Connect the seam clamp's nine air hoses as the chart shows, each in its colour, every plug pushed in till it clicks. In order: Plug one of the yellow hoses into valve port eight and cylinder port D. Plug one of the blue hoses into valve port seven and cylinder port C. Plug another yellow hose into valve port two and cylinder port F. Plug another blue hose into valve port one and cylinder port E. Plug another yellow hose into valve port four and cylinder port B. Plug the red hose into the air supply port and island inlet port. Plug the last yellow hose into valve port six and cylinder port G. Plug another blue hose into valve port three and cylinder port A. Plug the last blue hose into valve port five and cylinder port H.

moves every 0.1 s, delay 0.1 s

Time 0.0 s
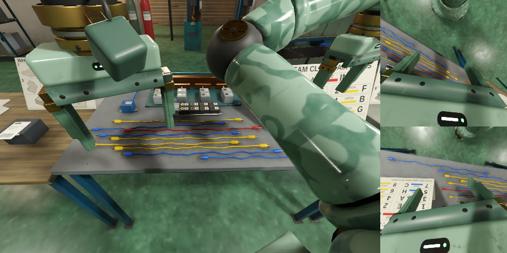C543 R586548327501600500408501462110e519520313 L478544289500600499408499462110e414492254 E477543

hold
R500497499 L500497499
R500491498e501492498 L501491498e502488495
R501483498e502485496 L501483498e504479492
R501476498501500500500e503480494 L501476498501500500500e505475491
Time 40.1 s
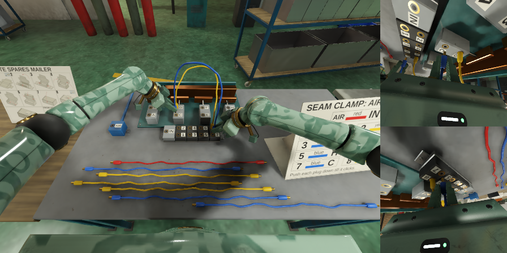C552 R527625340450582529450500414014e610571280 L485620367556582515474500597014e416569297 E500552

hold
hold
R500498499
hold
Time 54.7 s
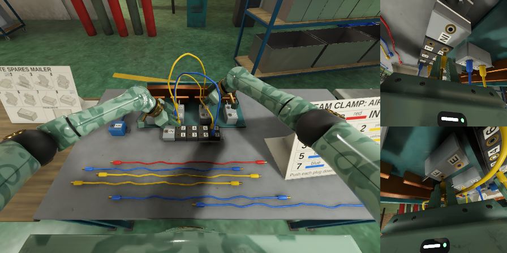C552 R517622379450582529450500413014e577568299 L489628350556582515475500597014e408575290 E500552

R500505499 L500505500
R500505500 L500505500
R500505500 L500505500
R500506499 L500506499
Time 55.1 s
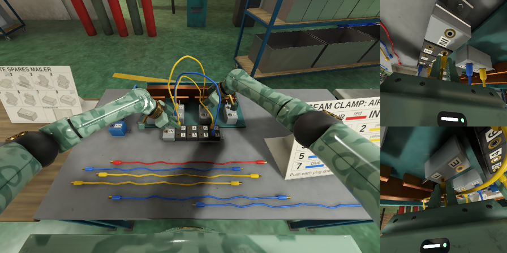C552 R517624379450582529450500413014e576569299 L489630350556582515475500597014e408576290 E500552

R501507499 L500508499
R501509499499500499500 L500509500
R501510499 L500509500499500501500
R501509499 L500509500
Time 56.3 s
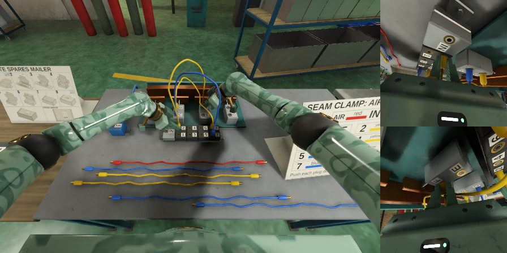C552 R517627379449581529450500413014e575570299 L489633350557581515475500597014e409578289 E500552

hold
hold
L500500500500500500500
hold
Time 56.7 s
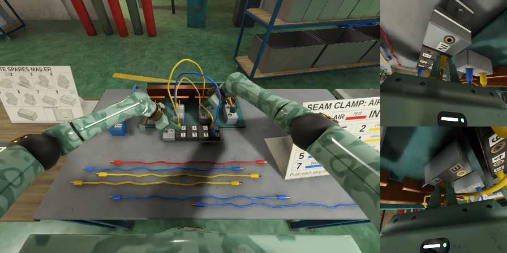C552 R517627379449581529450500414014e575570299 L489633350557581515474500597014e409578289 E500552

hold
hold
hold
R501502500500500500513 L500500500500500500513
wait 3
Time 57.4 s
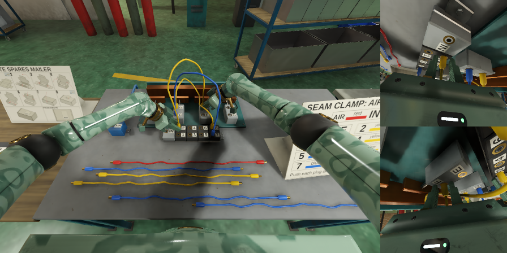C552 R517628379449581529450500414027e575571298 L489633350557581515474500597027e409578289 E500552

R503495497499500499500 L497496498500500501500
R509488494 L491490496
R520479489 L482478495500500501500
R532469482 L474462493500500501500
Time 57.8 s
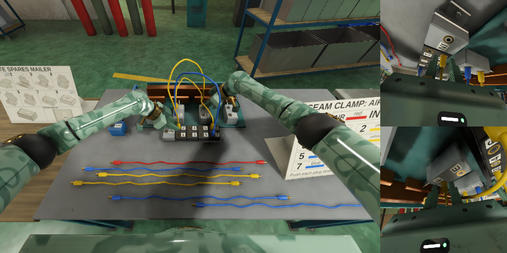C552 R520625377450582529450499414027e578570298 L486630349556582515474500597027e407577288 E500552

R542463476 L473450489499500501500
R547462474499499499500 L478445484499500501500
R546459475499499499500 L486448473499501502500
R540453477 L494455459499501503500
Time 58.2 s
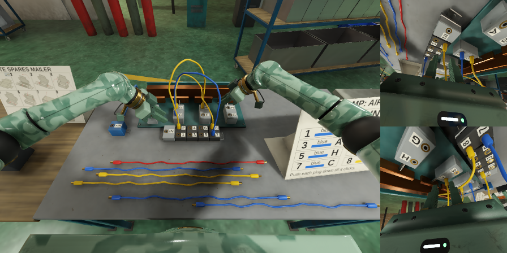C552 R538610368451582529450500414027e599565291 L476609344554582515474500596027e395567286 E500552

R533446481 L490470453497502508500
R525440485 L476490457494504517500
R519439483499499499500e519467492 L464505466493504524500
R516443476498498497500e518466490 L458513476493505527500
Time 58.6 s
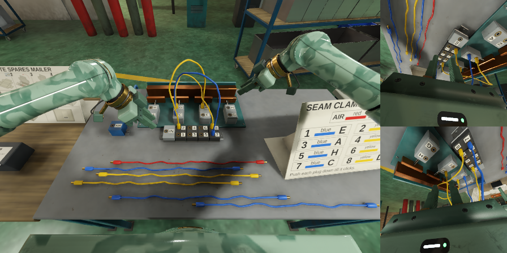C552 R551586360451583529450500414027e614555284 L468599326539591510477500597027e386556282 E500552

R513455461496497494500 L457516481493505527500
R509474445494495490500 L456516482494505527500
R506489435492494486500 L456516482495505528500
R504497431491494485500 L455515484495504528500
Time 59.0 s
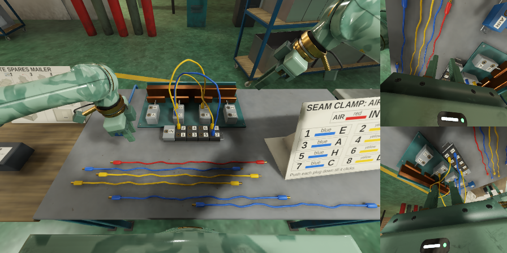C552 R556571341460589522454501411027e622543278 L449606318502600501484500599027e384549283 E500552

R502503431491494484500 L455514485495504528500
R500508433491493482500 L456514485496505528500
R496517444490492479500 L457513484497505528529
R491528461489491476500 L457513485497504528500
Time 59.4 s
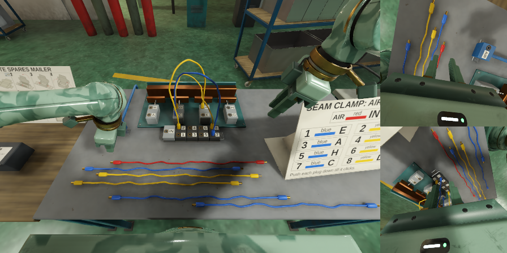C552 R556573313482598509462501408027e627536272 L430612312463593496491500600027e386546285 E500552

R486537478489491474500 L457515487498504528500
R483542490490491474500 L460519488498505528500
R482543496492491474500 L468524490499504525500
R483543497494491474500 L481530493499503520500
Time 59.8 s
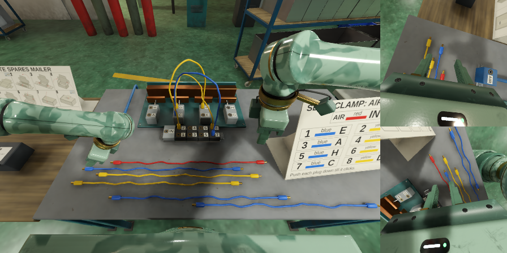C552 R551589305520598494474499403027e613533287 L413619306429571498498501600056e389545288 E500552

R483543498495491474529 L490529497500502514500
R482542499496491474500 L496521499500502508500
R482542499497491475500e426520521 L499511499500501504500
R483544498497491475500e426529512 L500505499
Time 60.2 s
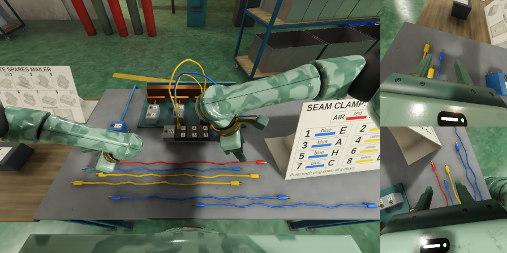C552 R544608305557582492487499401056e584536304 L409630305418557500500501600056e398553293 E500552

R488545499498492478500e435534503
R493543499499493483500e451536496
R498534499500495488500e469530494
R500523499500497494500e484522495
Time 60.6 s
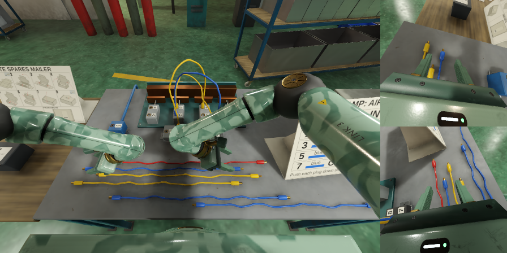C552 R539626305580560497498498400056e556549306 L409631305417556500500500600056e399554294 E500552

R501513499500499498500e494513497 L500499499
Re499505498
R500501499
hold
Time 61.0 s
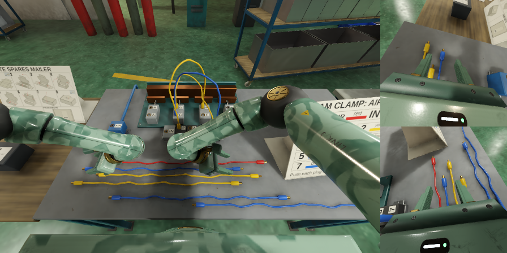C552 R539631305583556499500499400056e551556304 L409631305417556500500500600056e399554294 E500552

hold
hold
R506503500501500500469 L495503500500500500473e493506494
R511506500 L489507500
R516509500 L484510499500501499500
